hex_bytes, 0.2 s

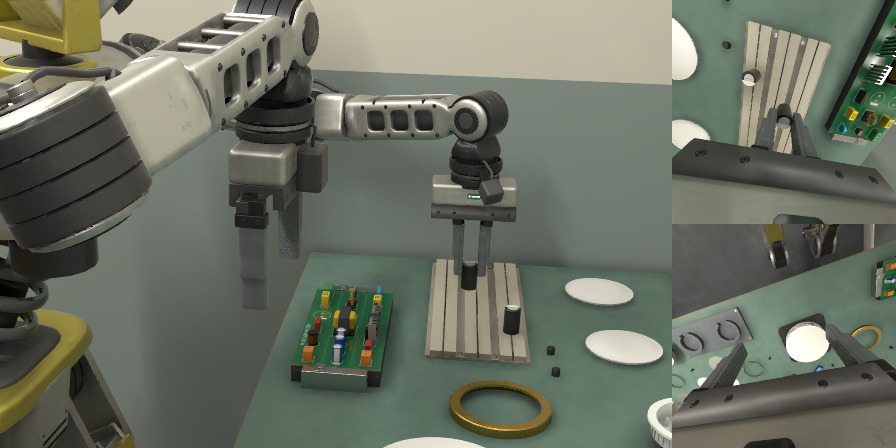R -48 341 850, 0 100 0, 20 0 98, 110. L 193 518 1314, 1 100 1, -99 1 12, 21. Base. Camera 1411, 1 33 94, 100 -2 0

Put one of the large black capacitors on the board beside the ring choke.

8008008008008008000008A0A557FC800800800FF8800800800
